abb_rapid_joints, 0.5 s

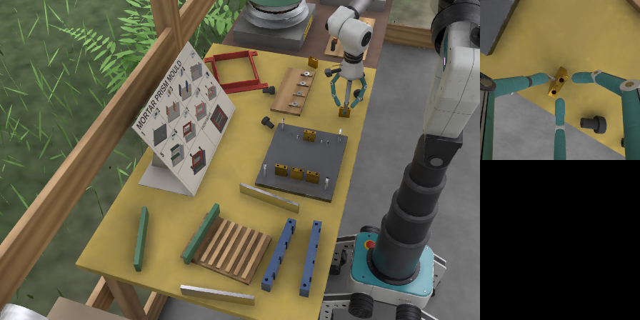R joints 80 75 -107 133 -111 74 -32, 276 -259 42, 0 0 -100, 6 -100 0, 40, tips 0 -26 200, 23 13 200, -23 13 200. Torso joints 450. Base. Camera 227 1022 1166, 22 -63 -74, -96 -28 -4
MoveAbsJ [80.3,75.1,-106.5,133.3,-110.7,73.6,-32.0], vmax, fine, tool0;
g_MoveTo 39.6;
Set_thumb [0.0,-26.2,199.5];
Set_index [22.7,13.3,199.6];
Set_middle [-22.6,13.0,199.9];
Set_torso [450.5];
Set_base [0.0,0.0,0.0];

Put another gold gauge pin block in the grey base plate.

MoveAbsJ [79.7,74.9,-106.8,133.0,-111.5,73.0,-31.9], vmax, fine, tool0;
g_MoveTo 26.3;
Set_thumb [0.0,-17.7,199.6];
Set_index [15.2,8.8,199.6];
Set_middle [-14.1,8.5,199.9];
